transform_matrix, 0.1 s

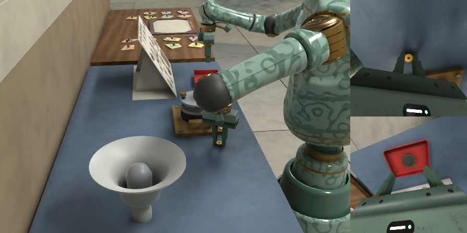R 536 -340 125, 0 0 -100, -35 94 0, 75. L 337 176 15, -1 1 -100, 100 -2 -1, 19. Base. Camera 86 1215 688, 32 -82 -47, -93 -36 -1
right matrix: -0.937 -0.349 0.003 0.536 -0.349 0.937 -0.004 -0.340 -0.002 -0.005 -1.000 0.125; gripper: 0.075
left matrix: 0.020 1.000 -0.006 0.337 1.000 -0.020 0.005 0.176 0.005 -0.006 -1.000 0.015; gripper: 0.019
base: 0.000 0.000 0.000

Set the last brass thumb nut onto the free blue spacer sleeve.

right matrix: -0.937 -0.348 0.005 0.536 -0.348 0.937 -0.005 -0.340 -0.003 -0.006 -1.000 0.125
left matrix: 0.021 1.000 -0.005 0.337 1.000 -0.021 0.005 0.176 0.005 -0.005 -1.000 0.024; gripper: 0.000
